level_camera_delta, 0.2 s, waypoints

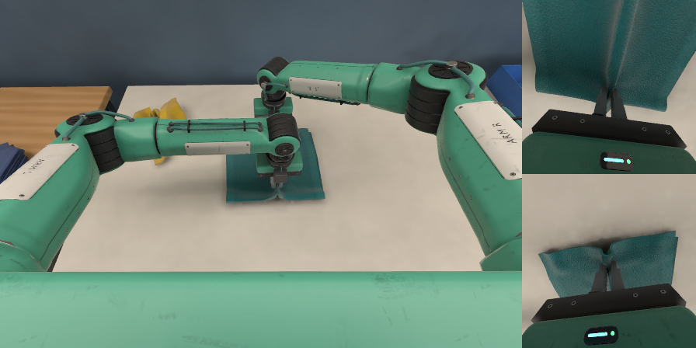R 34 618 559, 0 100 -1, 100 0 6, 9. L 45 618 361, 0 100 1, 100 0 6, 9. Base. Head 0 57. Camera 665, 0 84 54, 100 0 0

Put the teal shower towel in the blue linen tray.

R500475500500500500497 L500476500500500500496 B500500500
